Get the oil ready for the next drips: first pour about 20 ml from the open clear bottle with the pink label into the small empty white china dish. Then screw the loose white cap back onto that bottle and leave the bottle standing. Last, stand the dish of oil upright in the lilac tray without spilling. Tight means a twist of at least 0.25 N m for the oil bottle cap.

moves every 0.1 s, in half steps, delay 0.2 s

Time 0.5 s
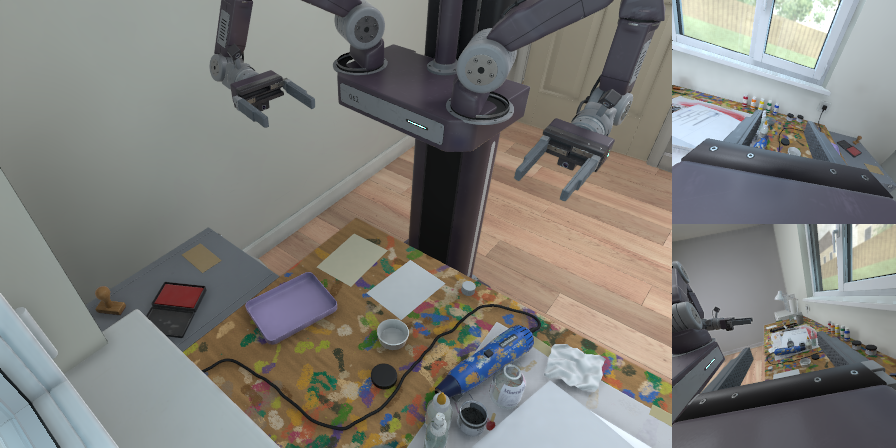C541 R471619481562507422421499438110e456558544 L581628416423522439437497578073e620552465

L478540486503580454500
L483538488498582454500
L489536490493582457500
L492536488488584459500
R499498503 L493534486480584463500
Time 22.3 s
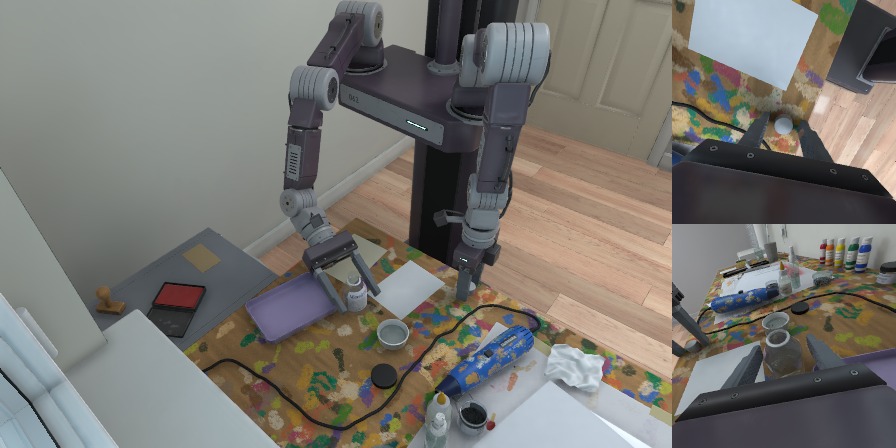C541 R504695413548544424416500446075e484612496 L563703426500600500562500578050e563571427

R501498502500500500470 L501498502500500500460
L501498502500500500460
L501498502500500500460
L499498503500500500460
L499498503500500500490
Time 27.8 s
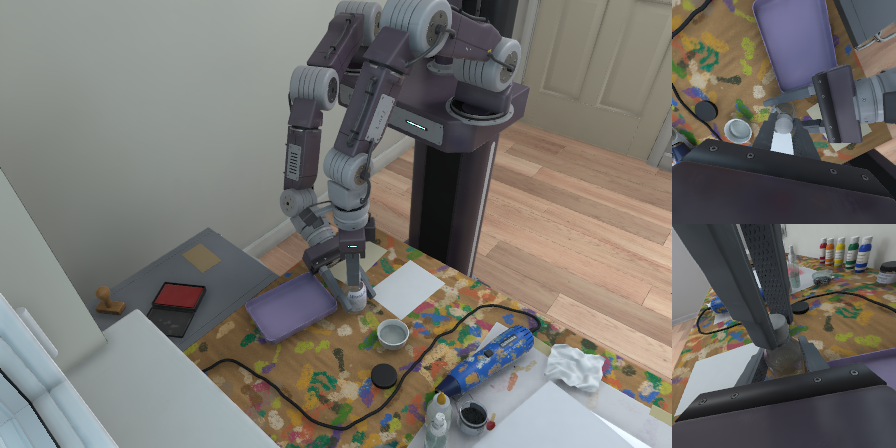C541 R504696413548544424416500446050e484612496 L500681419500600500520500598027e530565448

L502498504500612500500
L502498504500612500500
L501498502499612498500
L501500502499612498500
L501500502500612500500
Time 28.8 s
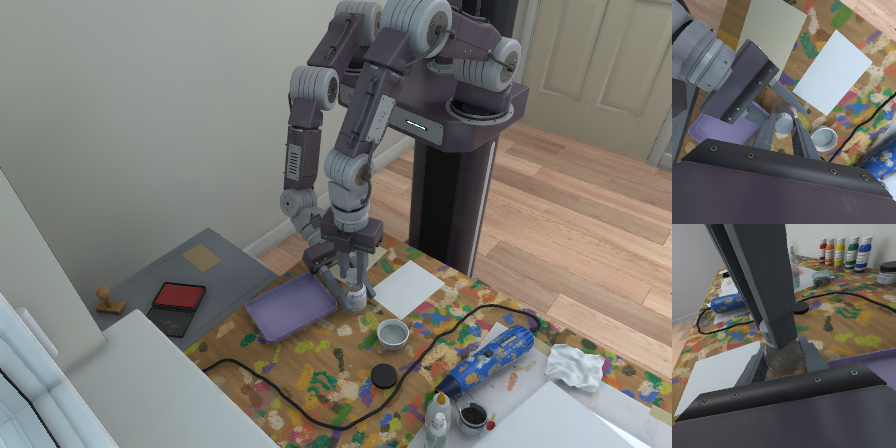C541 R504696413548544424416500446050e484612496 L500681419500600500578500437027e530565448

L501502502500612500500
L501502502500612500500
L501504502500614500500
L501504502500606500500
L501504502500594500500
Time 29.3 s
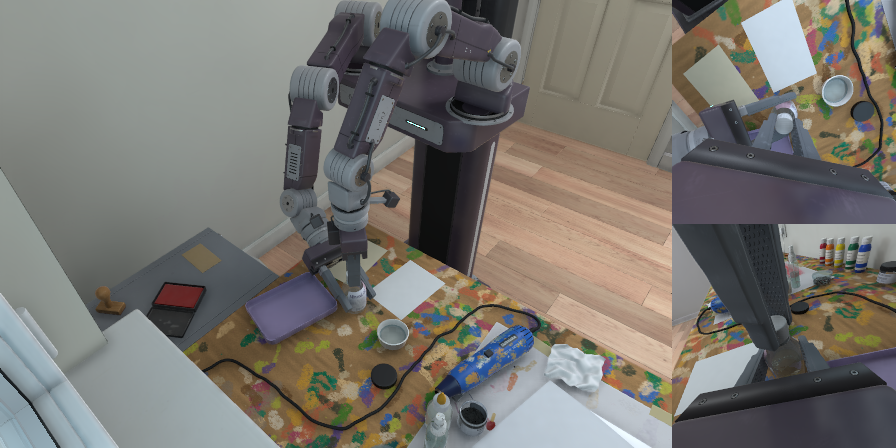C541 R504696413548544424416500446050e484612496 L500682419500600500487500401027e530565448

L501504502500578500500
L501504502500564500500
L501504502500552500500
L501504502500542500500
L502504504500532500500
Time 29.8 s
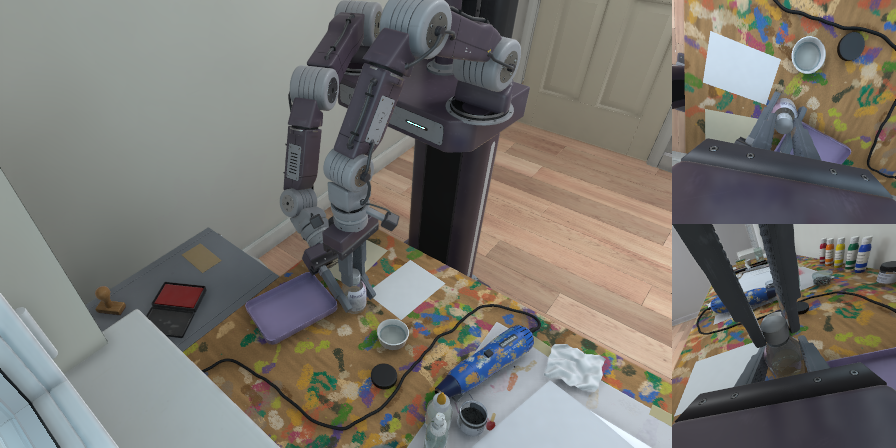C541 R504696413548544424416500446050e484612496 L500682419500600500427500432027e530565448

L502502504500526500500
L501502502500524500500
L501504502500524500500
L501504502500524500500
L501502502500524500500
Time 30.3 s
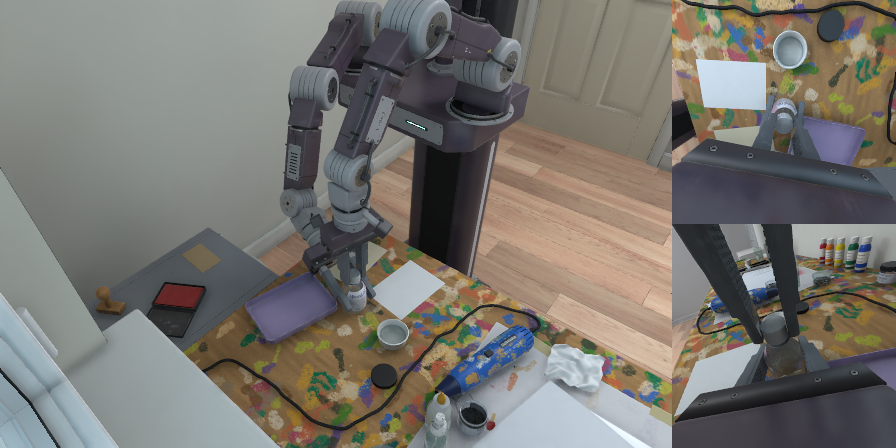C541 R504696413548544424416500447050e484612496 L500682419500600500412500453027e530565448

L501502502500522500500
R501498502500500500500 L501498502500500500500
hold
hold
hold
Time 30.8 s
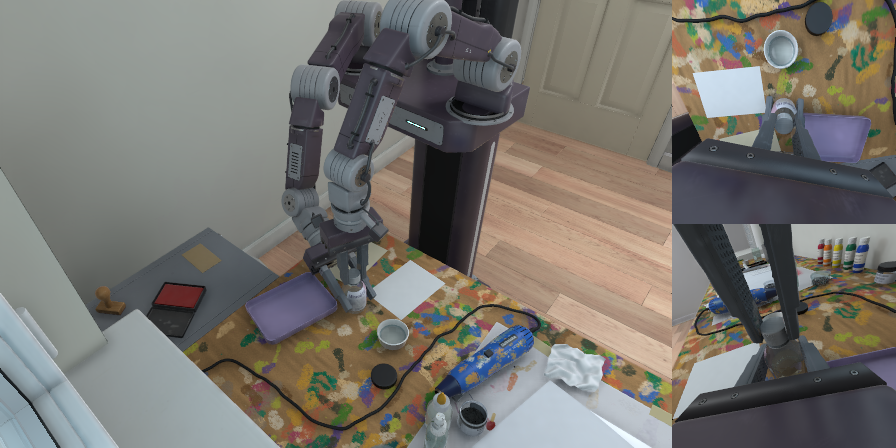C541 R504696412547544424415500448049e484611496 L500682419500600500408500460027e530565448

hold
L501498502498508501500
L501498502500514500500
L501498502500512500500
hold
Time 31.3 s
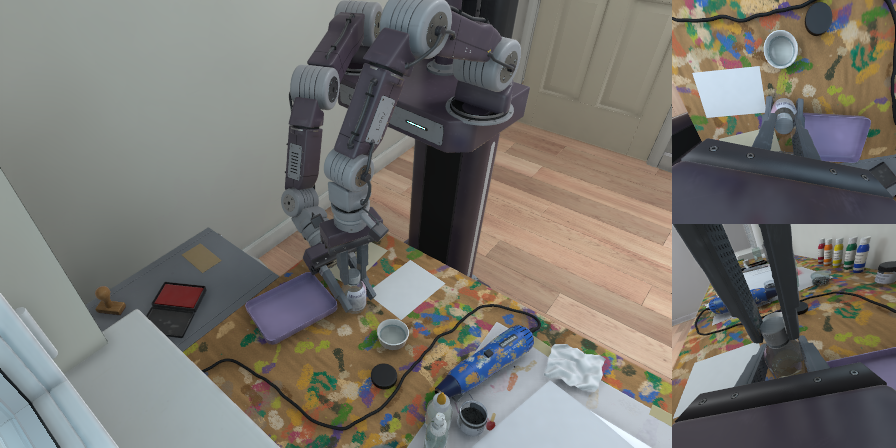C541 R504696412547544423415500448049e484611495 L500682419500600500407500464027e530565448

hold
R500498504500496500530 L501498502500504500540
L501498502500504500540
R502498504 L501498502500502500540
L501498502500502500540
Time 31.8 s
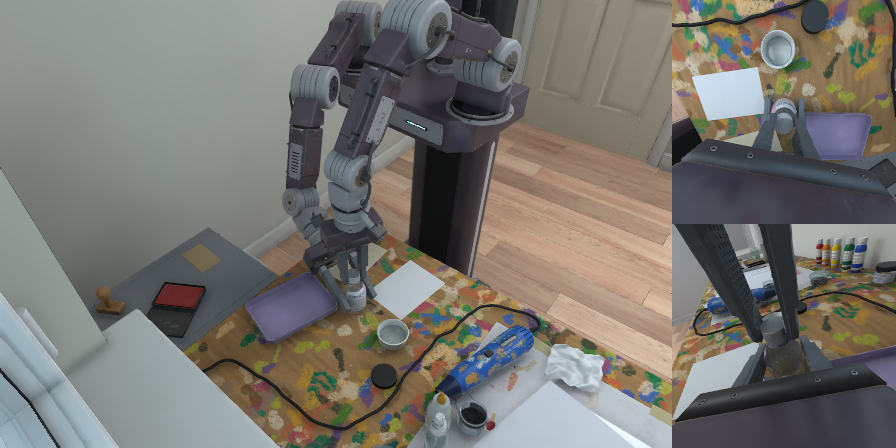C541 R503696412546545423414500448070e485611495 L500682419500600500406500466027e530565448

L501498502500502500522
hold
R498496505 L501496502
R488488521 L503482501
R473478541 L509466496496500497500
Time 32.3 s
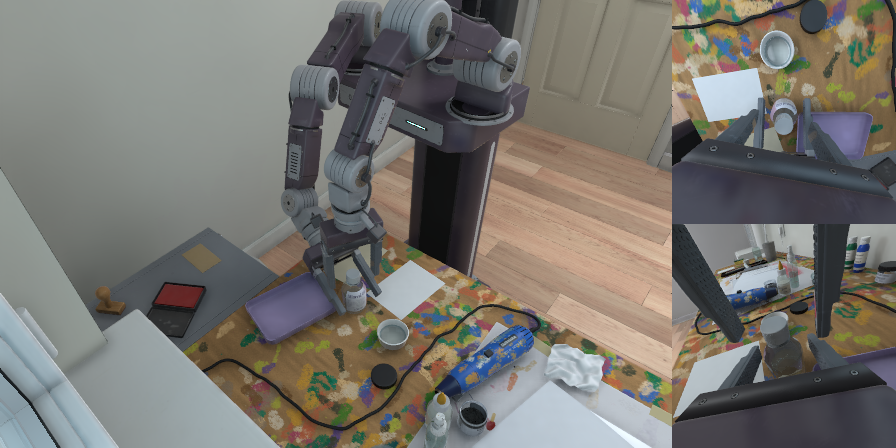C541 R503696413547544424415500447079e484611496 L500682418500600501406500467085e530565448

R453468569 L531462477481502483500
R439462586 L552468456464506470500
R436464585 L554488446457514474500
R443470576 L548508447457522483500
R446474569 L543520451459526488500
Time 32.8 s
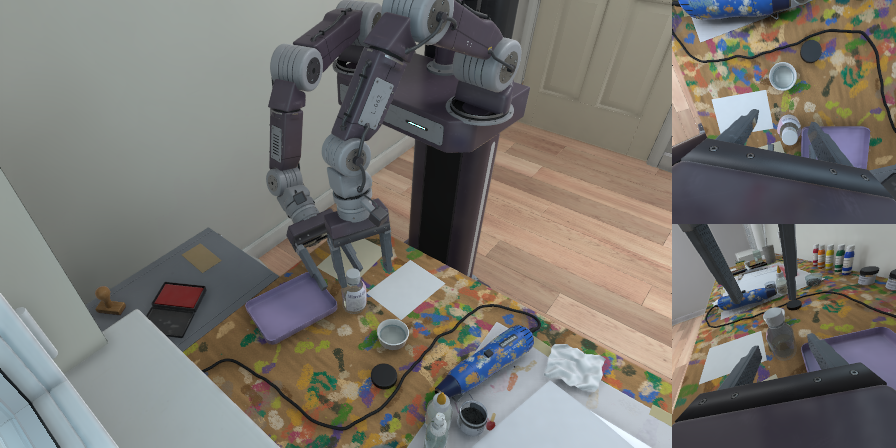C541 R491688429547544423415500448079e472598501 L509675410514597480405508471085e530560452

R449476566 L534526460471526498500
R449478566 L525534468483528506500
R449480566 L522538476491528509500
R440478575 L517538485497524508500
R432478585 L511536495503518507500
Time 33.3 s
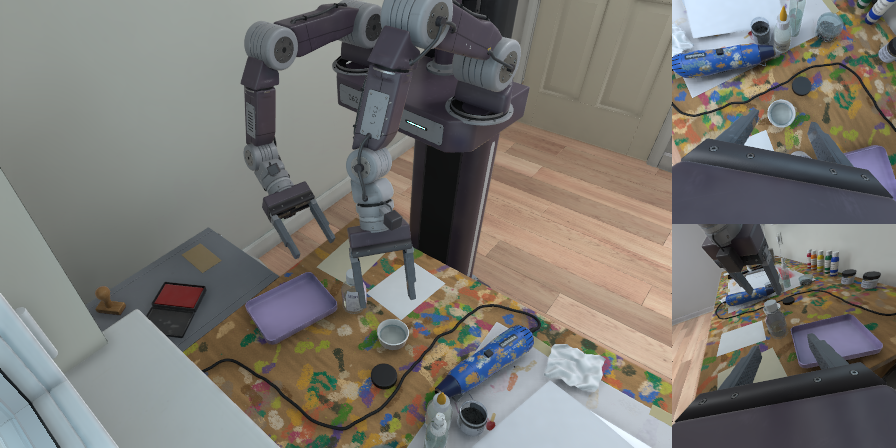C541 R477682447547544423415500448079e459591513 L517683400506590456400504493085e531563448

R439482577 L504524500
R455488559 L501510502501504502500
R474494534
R491496513
hold
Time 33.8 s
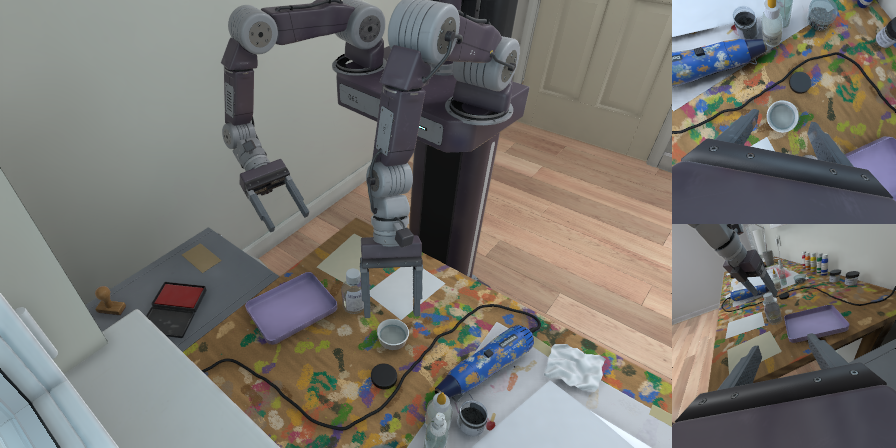C541 R463678463547544424415500447079e450588526 L518688399500590457400500501085e533566444

R503498501500500500500
L503498501
hold
L502502499
L501518493
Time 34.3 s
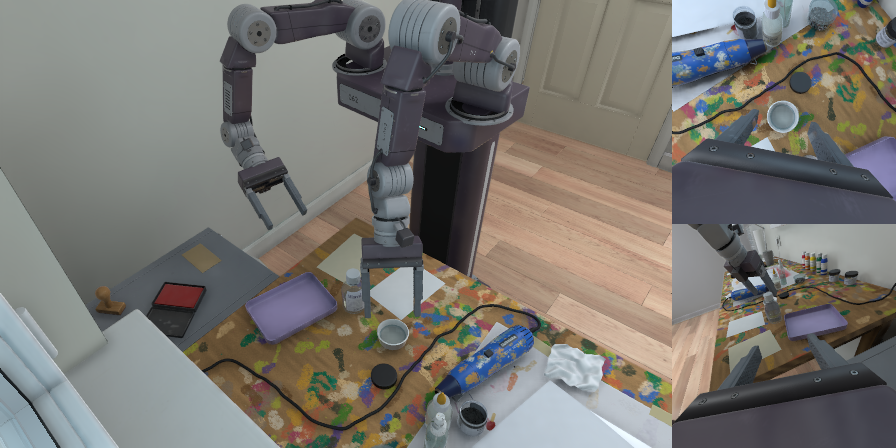C541 R463678463547544424415500447079e450588526 L518688399500590457400500501085e533566444

L503536488500498500500
L503548483
L503548483
L503536488
L503522492498498501500
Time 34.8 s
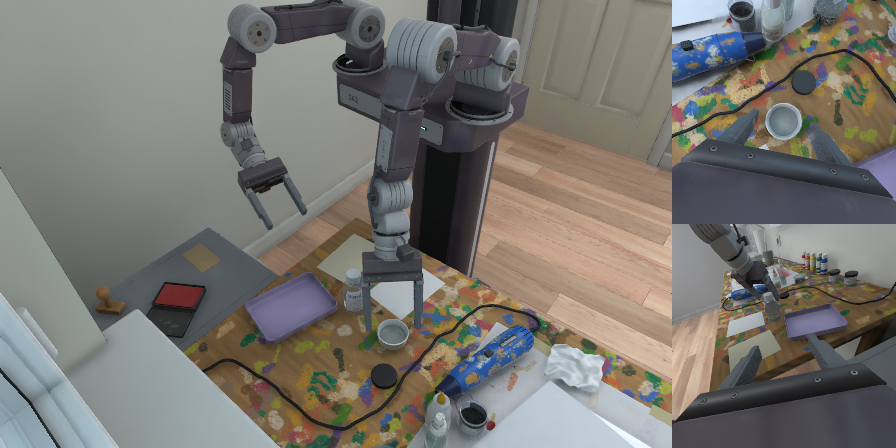C541 R463678463547544424415500447079e450588526 L519698395500591458400501500085e532575440

R501498502 L501510497
hold
hold
hold
hold
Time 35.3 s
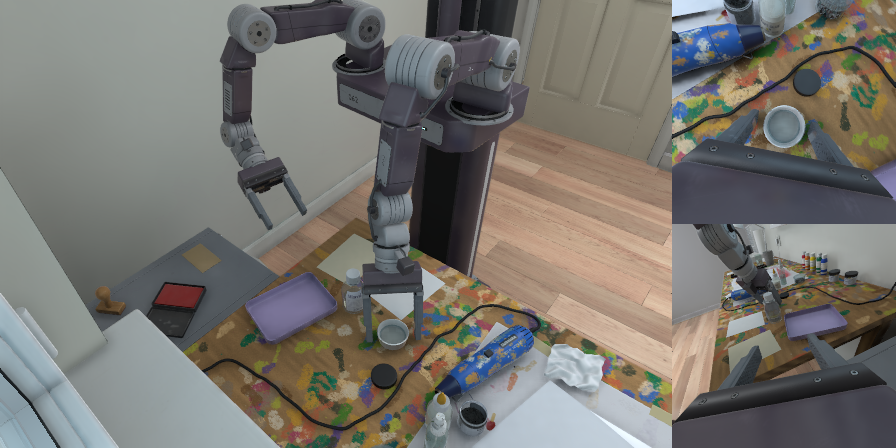C541 R463678463547544424415500447079e450588526 L519701394501590457400500499085e531579439

hold
L503498501
hold
hold
L503498501500500500470
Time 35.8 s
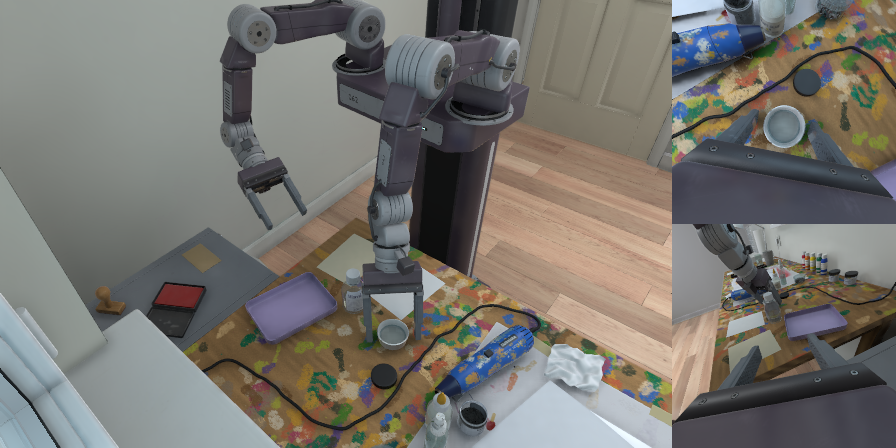C541 R463678463547544424415500447079e450588526 L519701394500590457400500499085e531579439

hold
hold
hold
hold
hold
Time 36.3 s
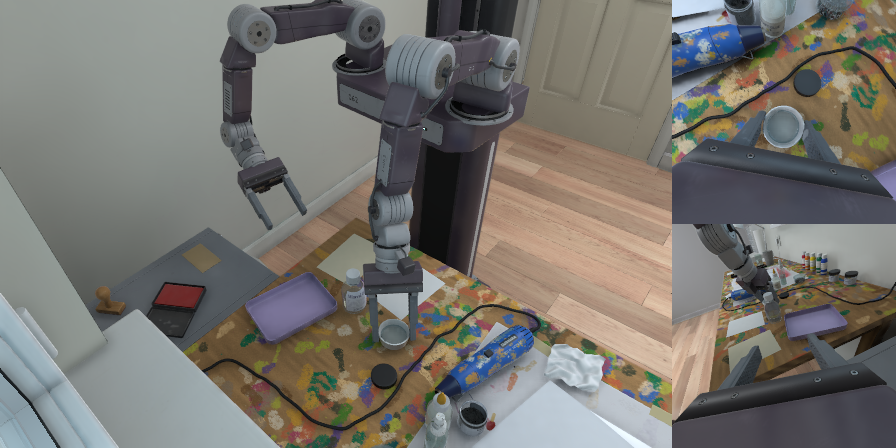C541 R463678463547544424415500447079e450588526 L519701394501590457400500499062e531579439

L501500502500500500492
hold
hold
hold
L503482501
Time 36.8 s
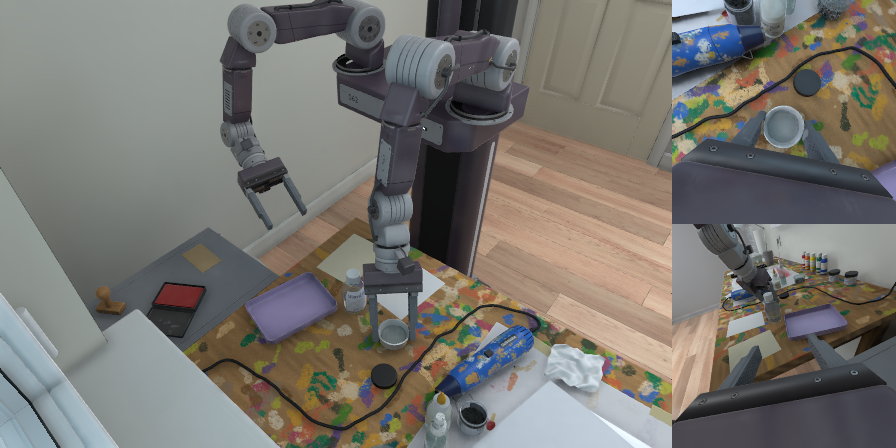C541 R463678463547544424415500447079e450588526 L519701394501590457400500499062e531579439

L501466502
L492454502501502502500
L479452503500506500500
L454464502500510500500
L431480504500514500500
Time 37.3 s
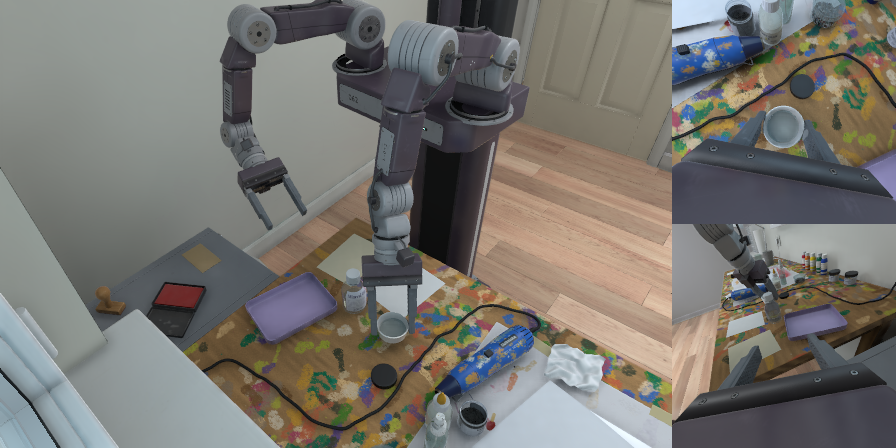C541 R463678463547544424415500447079e450588526 L518694394500590457400500501062e532574440

L418490503500518500500
L414494505498518501500
L413496512499520503500
L415496520501520502500
L419496529500520500500
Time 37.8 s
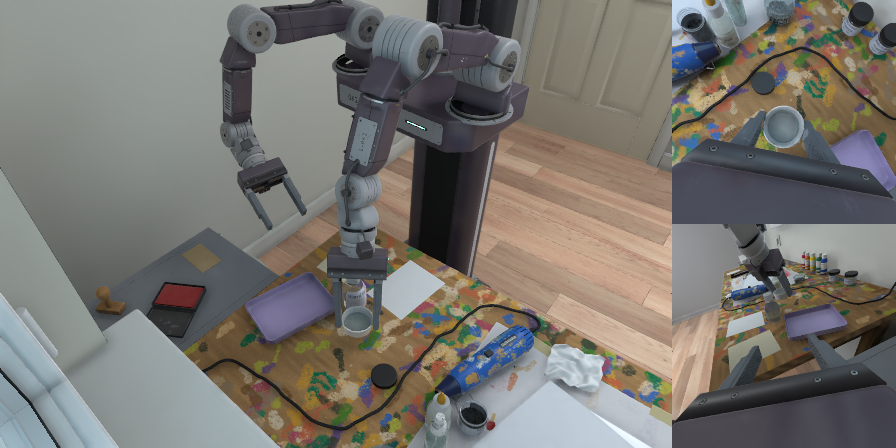C541 R463678463547544424415500447079e450588526 L496690395493590458401500516062e525574447

L423498538500520500500
L427498547499520503500
L433498556501518502500
L437500558500518500500
L440502557500518500500
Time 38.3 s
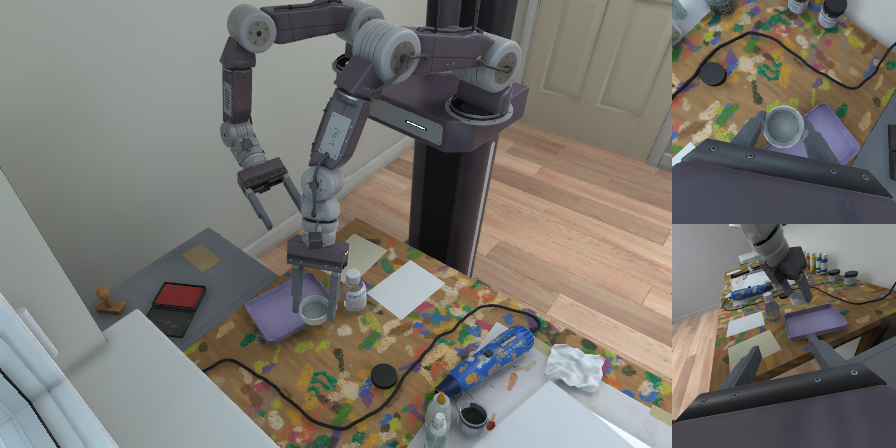C541 R463678463547544424415500447079e450588526 L476690406486590459406500533062e517577455

L455512545501514502500
L469524532501510502500
L484534518
L496536506
L503528501
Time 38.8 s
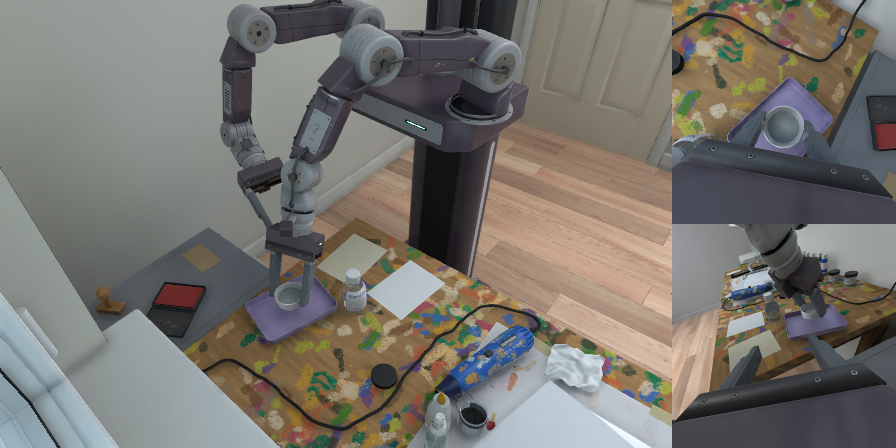C541 R463678464547544424415500447079e450588526 L465694416482590461410500543062e513581460

L504518500
L503508501
L503502501
hold
hold
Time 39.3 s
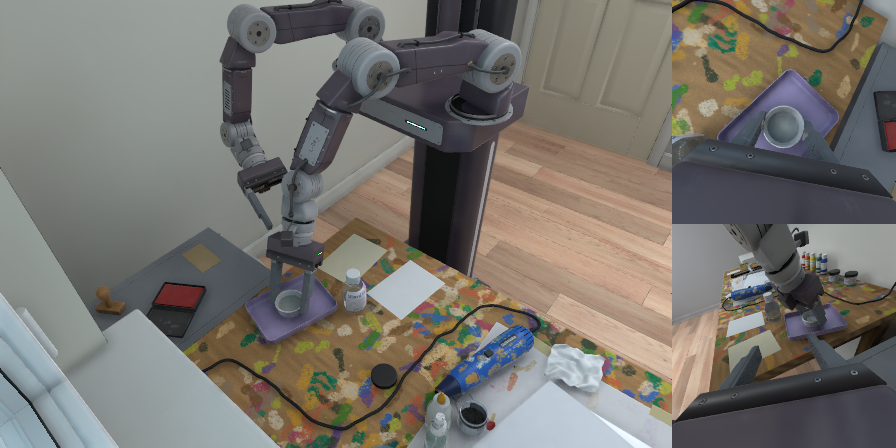C541 R463678463547544424415500447079e450588526 L464700416482590461410500543062e511587460

hold
hold
hold
hold
hold
